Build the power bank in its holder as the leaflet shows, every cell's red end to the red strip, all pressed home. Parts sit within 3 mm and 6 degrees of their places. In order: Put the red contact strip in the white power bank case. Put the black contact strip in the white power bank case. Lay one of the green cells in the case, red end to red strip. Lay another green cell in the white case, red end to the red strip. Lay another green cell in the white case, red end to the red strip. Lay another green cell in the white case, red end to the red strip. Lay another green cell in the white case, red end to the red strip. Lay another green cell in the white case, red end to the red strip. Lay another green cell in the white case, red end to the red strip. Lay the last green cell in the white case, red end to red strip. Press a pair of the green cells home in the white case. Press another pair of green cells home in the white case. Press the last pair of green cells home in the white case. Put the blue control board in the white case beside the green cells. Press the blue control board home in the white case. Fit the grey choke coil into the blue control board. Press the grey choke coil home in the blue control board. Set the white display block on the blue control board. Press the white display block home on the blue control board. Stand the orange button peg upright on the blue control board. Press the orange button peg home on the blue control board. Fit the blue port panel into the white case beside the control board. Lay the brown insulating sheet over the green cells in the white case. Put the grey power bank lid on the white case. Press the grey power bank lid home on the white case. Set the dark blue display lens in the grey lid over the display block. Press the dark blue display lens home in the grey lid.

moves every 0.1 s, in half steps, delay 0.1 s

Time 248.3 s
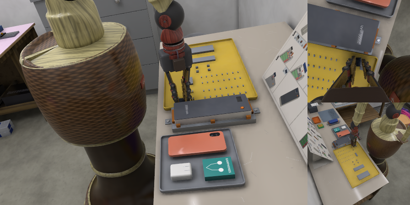C535 R495633436498600500402498480019e467464448

hold
R500498498500500500497
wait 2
R498498500
hold
R498496500
R498492500
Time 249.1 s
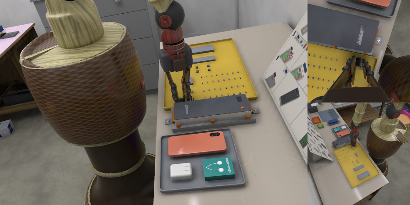C535 R495633436498600500402498480019e467464448

R498484500
R498476498
R500460498
R502436498
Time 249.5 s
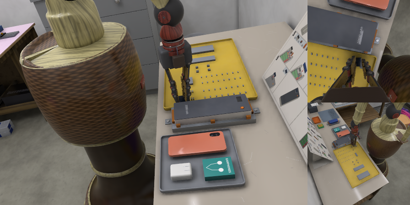C535 R495628435498600500402498480019e464460449

R529430485500504500500
R576446464502514500500
R613472447502522500500
R626490440500526500500
